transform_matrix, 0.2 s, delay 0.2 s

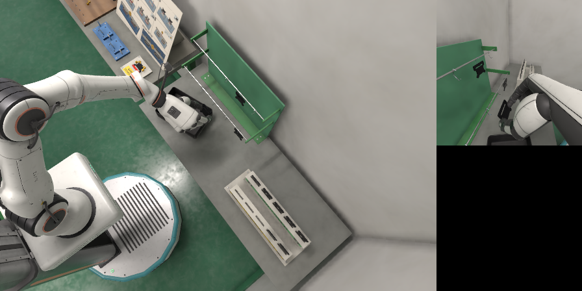R 656 31 185, 58 -3 -82, -1 -100 3, 18, tips 22 38 177, 22 93 178, 10 62 94, -14 59 84, -31 58 76. Base. Camera 434 -340 1186, 18 22 -96, 79 -61 0
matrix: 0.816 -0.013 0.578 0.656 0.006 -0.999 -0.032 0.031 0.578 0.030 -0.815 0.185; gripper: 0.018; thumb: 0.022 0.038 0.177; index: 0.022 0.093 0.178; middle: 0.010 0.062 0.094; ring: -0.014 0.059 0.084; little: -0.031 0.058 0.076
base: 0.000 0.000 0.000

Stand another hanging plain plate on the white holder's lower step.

matrix: 0.756 -0.022 0.654 0.635 0.005 -0.999 -0.039 -0.059 0.654 0.033 -0.756 0.167; gripper: 0.003; thumb: 0.022 0.043 0.176; index: 0.022 0.088 0.177; middle: 0.009 0.062 0.094; ring: -0.015 0.060 0.083; little: -0.030 0.058 0.076
